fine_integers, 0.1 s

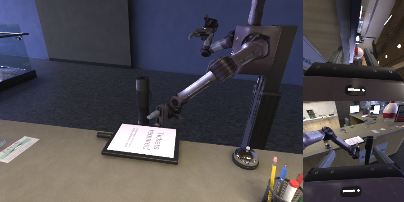R 363 32 1236, 33 91 -24, 94 -34 0, 110. L 578 512 884, 50 87 0, 0 0 100, 61. Camera 418 1261 1363, 18 -89 -42, -98 -20 -1
36306,3226,123577,-16659,-11693,-13103,11000,57775,51152,88429,5075,19305,19266,6104

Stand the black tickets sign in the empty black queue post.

36220,3354,123601,-16643,-11707,-13122,11000,58415,54992,88213,4894,19295,19255,5855
